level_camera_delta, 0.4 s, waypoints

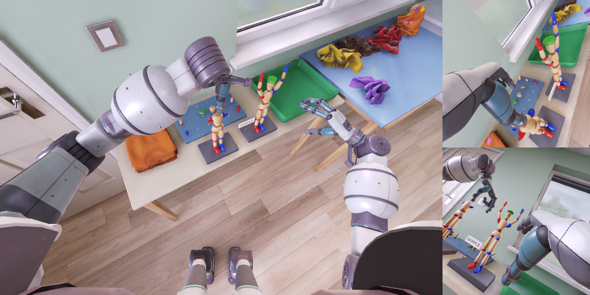R 357 610 465, -66 50 56, -38 -87 33, 119, tips 21 -14 152, 30 130 154, 6 130 154. L 2 496 468, -2 100 -2, -15 -2 -99, 52, tips 22 -10 153, 22 -110 155, 9 -54 93. Base. Camera 1506, 0 88 47, 100 0 0

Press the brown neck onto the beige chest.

R500500500t500500500i500500500m500500500 L516523545501535498478t502486481i502517482m500500499 B500500500
